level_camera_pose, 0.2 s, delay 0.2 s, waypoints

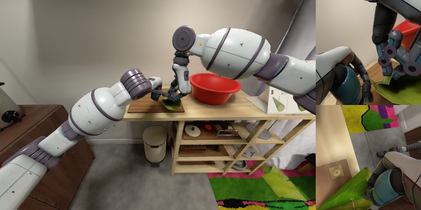R 64 280 469, -48 81 33, 45 56 -70, 0, tips 22 51 152, 25 66 154, 9 56 78. L 1 307 519, 13 91 39, -22 41 -88, 0, tips 24 -50 133, 28 -66 136, 9 -56 80. Base. Head 0 36. Camera 403, 0 58 81, 100 0 0
R516570367452581533545556430000t500500500i500500500m500500500 L500577380513591539478541412000t500500500i500500500m500500500 B500500500 E500500

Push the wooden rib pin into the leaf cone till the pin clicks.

R516570367451581533544556430000t507523490i505474488m500500501 L501577380514591539478541412000t501497498i501504497 B501500500 E499501
